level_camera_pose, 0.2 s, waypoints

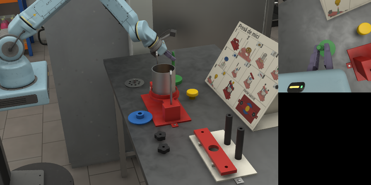R 114 620 1462, 72 69 6, 8 1 -100, 13. Base. Camera 736, -3 47 88, 100 5 0
R528655616572569506508501400013 B500500500

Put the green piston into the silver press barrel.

R527647615572569506508501400000
